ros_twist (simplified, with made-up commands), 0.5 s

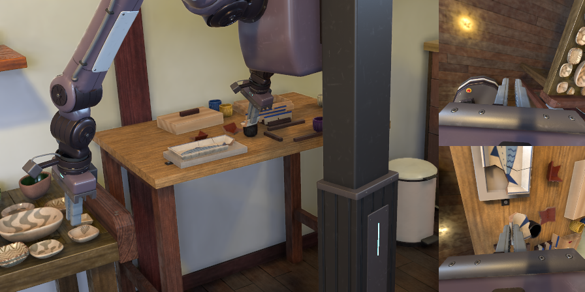R 484 -255 97, 41 -13 -90, 89 -13 43, 6. L 187 562 132, 26 0 -97, 96 -11 26, 11. Base. Camera -893 1094 653, 71 -62 -32, -67 -74 -6

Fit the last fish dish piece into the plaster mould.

right_twist: {linear: {x: -0.023, y: 0.160, z: -0.036}, angular: {x: -0.05, y: 0.03, z: -0.06}}
right_gripper: {position: 0.000}
left_twist: {linear: {x: 0.000, y: 0.001, z: -0.001}, angular: {x: 0.00, y: 0.00, z: 0.00}}
left_gripper: {position: 0.011}
cmd_vel: {linear: {x: 0.000, y: 0.000}, angular: {z: 0.000}}
